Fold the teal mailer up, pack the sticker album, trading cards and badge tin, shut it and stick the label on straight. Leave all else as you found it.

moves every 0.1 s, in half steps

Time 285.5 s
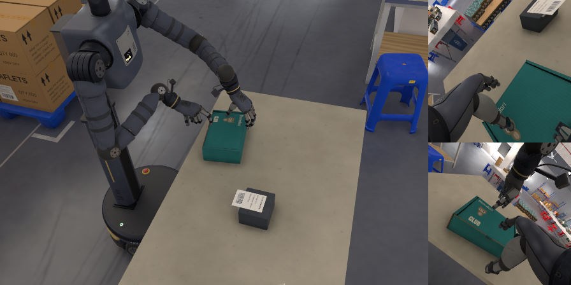C545 R464785563523597493595476480085t515498624i524595626m506600625r491540566l479539559e379765512 L506784566483598509420481557085t515503625i521404626m504400625r487402621l472401605e465739649

R523504407489510487500t500514500i500488500m500488500 L506492538494532490500t500490500i500512500m500512500r500513500l500506503
R524504403487510485500t500514500i500488500m500488500 L505492540494534492500t500492499i500511500m500512500r500513500l500506503
R524504405487510485500t500514500i500488500m500488500e485476439 L505490540494534492500t500490500i500512500m500512500r500513500l500507503
R524504405487510485500t500515500i500488500m500488500e489474442 L505492540494534492500t500488500i500512500m500512500r500512500l500508502
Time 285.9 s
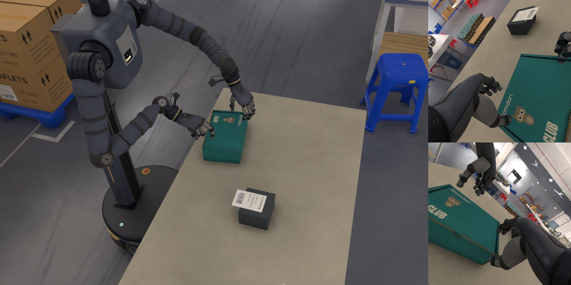C545 R469786542532593483590464476052t515515624i524580625m506585625r491540566l479539559e376761499 L508782574492599507436489576059t515491625i521419626m504415625r487418621l472409608e465736661

R524504405487510485500t500511500i500488500m500488500e488474446 L505492540493534494500t500489500i500512500m500512500r500512500l500510501
R524506405487508487500i500495500m500488500 L505492540493534496500t500490500i500507500m500512500r500511500l500512500
R524504405487508487500t500501500i500495500m500490500 L506492538493536496500t500491500i500505500m500507500r500505500l500512500
R524504405487510485500t500501500i500497500m500495500 L506492538493536496500t500498500i500503500m500505500r500503500l500510500
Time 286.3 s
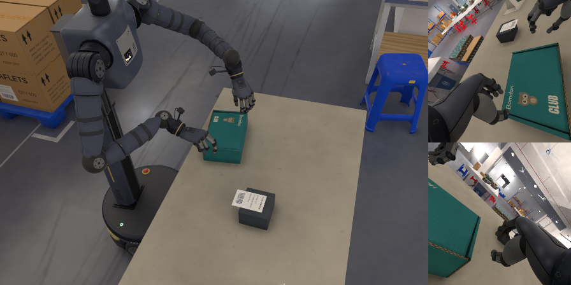C545 R475787521540587471584452474033t515523624i524572625m506571625r491540566l479539559e373756489 L509781582497600503458496591036t515479625i521429626m504428625r487429621l472423609e463732672

R524506405487510485500i500498500m500499500 L505492540491534496500t500497500m500503500r500501500l500505500
R526506405487510485500t501508499i500495499m500497499r499500498l500501499e497478467 L507492541491534496500i500502500m500501500l500503500
R528504406487510487500t501500500i500499500m500499500r499500500l500501500 L507492541491534496500t501490498i500505499m500503499
R530506406487510487500t501507499i500495499m500495499r500500499l500500499 L507492541490534498500t500497500i500502500m500501500
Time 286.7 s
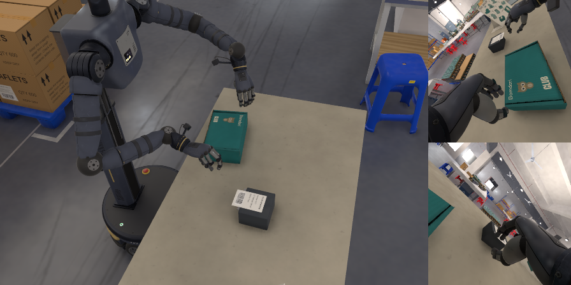C545 R481788500547579460577441473027t516527624i524568625m506569625r490540566l478539559e372751482 L511779591500600497482503598027t515474624i521433625m504431625r487430621l472428609e462728679

R532508407487510487500t499497500i500501500m501500500r500500501l500500501 L507494543492534498500t500499500i500499500
R537510412484510488500 L506492538490534498500
R532508431488508491500t499496501m500502501e522496495 L504494526494524499500t500502500
R522506458493504494500 L502498511498510500500
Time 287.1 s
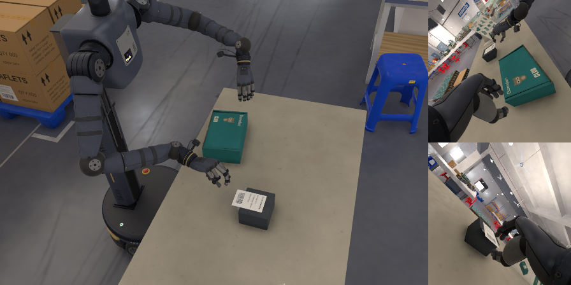C545 R487789484550572451570434475029t515525624i524568625m507569625r490540566l478539560e375750480 L512777597500600491501509600029t515475624i521431625m504431625r487430621l472428609e461727682

R517504471495502495500
R515504473495504495500
R516504473495504495500
R516504473495504497500
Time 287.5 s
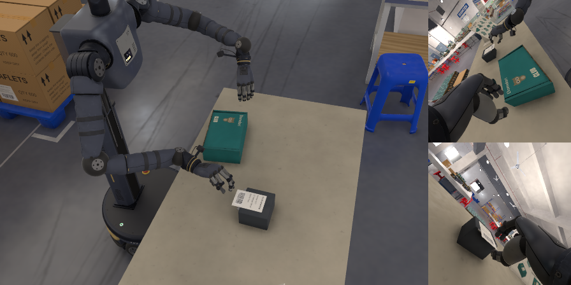C545 R492790476551567446567430476030t515524625i524569625m506569626r490541566l478539560e378750480 L512777598500600491502509600030t515476624i521431625m504431625r487430621l472428609e461727682

R510504482
hold
hold
hold
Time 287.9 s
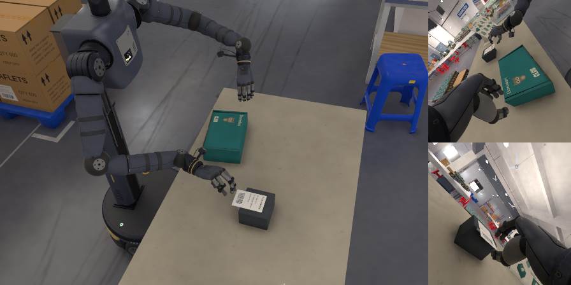C545 R492790475551567445567429476030t515524625i524569625m506569626r490541566l478539560e379750481 L512777597500600491502509600030t515476624i521431625m504431625r487430621l472428609e461727682

hold
R515510495
R529520490
R533518489
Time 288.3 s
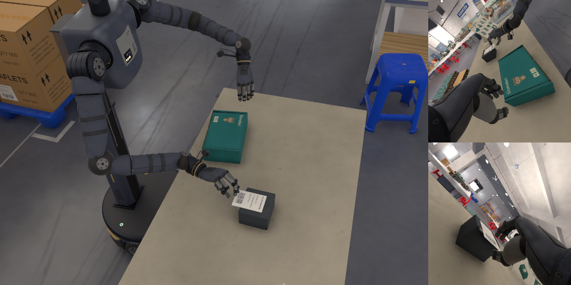C545 R496793473551567445567430476030t515524625i524569625m506569626r490541566l478539560e382751482 L512777597500600492502508600030t515476624i521431625m504431625r487430621l472428609e461727682

R529508490
R525502491
R522500493
R513500495
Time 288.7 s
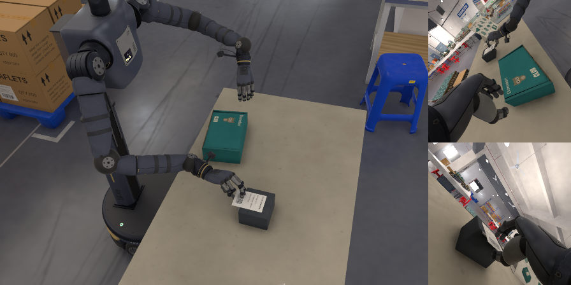C545 R502794471551567445567429476030t515524625i524569625m506569626r490541566l478539560e387752484 L512777598500600491502509600030t515476624i521431625m504431625r487430621l472428609e461727682

hold
hold
Rt500505500i500497501m500495500
Rt500506500m500494500
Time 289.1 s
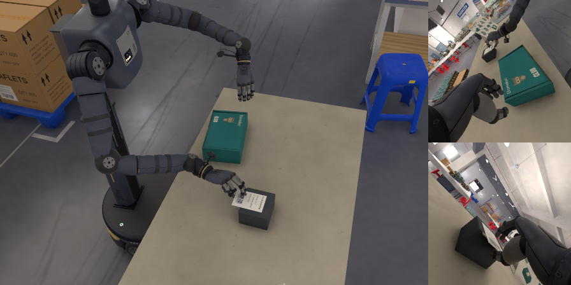C545 R502794471551567445567429476028t515525625i524568625m506568626r490541566l478539560e387752484 L512777598500600492502508600030t515476624i521431625m504431625r487430621l472428609e461727682

Rt500506500i500496500m500494500
Rt500505500i500493500m500494500
Rt500504500m500494500
Rt500505500i500494500m500494500
